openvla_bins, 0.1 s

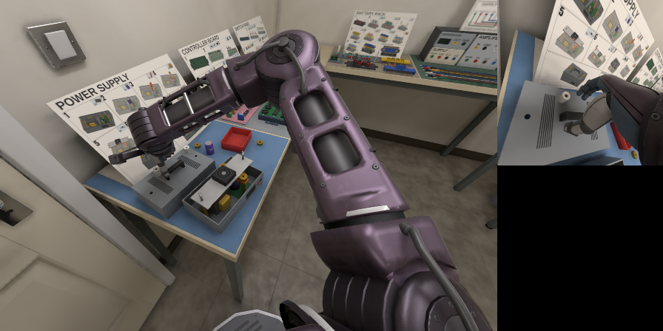R -239 0 534, 0 70 72, -47 -63 62, 55, tips 13 6 104, 20 73 106, 5 73 105, -8 33 53, -18 32 48. Base. Head -31 46. Camera 483, 0 -70 -72

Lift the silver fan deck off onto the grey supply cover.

139 127 124 128 106 105 174 128 128 128 128 128 128 128 128 128 128 128 128 128 128 128 128 128 128 128 128
